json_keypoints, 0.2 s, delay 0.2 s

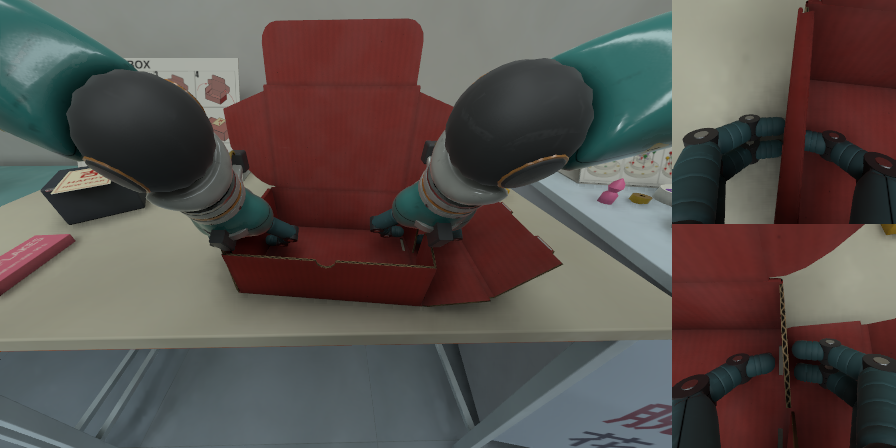R 484 -116 24, 59 -3 -81, -4 -100 0, 15, tips 0 -16 130, 12 15 130, -12 16 131. L 477 122 13, 55 1 -83, -2 -100 -2, 8, tips 0 19 129, 12 -6 130, -12 -7 131. Base. Head 0 35. Camera 194 0 245, 82 0 -57, 0 -100 0
{"right": {"points": [413.0, -112.5, 120.7, 484.3, -98.2, 23.8, 482.9, -133.0, 23.8], "thumb": [0.0, -16.4, 129.8], "index": [11.5, 15.0, 130.2], "middle": [-11.5, 15.9, 130.5]}, "left": {"points": [410.6, 120.5, 112.7, 476.5, 107.4, 12.3, 477.0, 135.8, 13.0], "thumb": [0.0, 19.1, 128.8], "index": [11.5, -6.1, 130.2], "middle": [-11.5, -6.8, 130.6]}, "base": [0.0, 0.0, 0.000], "head": [-0.001, 0.610]}

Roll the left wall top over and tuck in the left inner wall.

{"right": {"points": [416.1, -111.5, 117.9, 487.3, -97.2, 20.7, 485.9, -132.1, 20.8], "thumb": [0.0, -16.3, 129.8], "index": [11.5, 15.1, 130.1], "middle": [-11.5, 16.3, 130.5]}, "left": {"points": [407.3, 121.8, 95.5, 476.9, 113.8, -2.5, 477.2, 133.8, -1.8], "thumb": [0.0, 16.4, 128.3], "index": [11.5, -3.2, 129.5], "middle": [-11.5, -2.8, 129.8]}, "base": [0.0, -0.1, 0.000]}
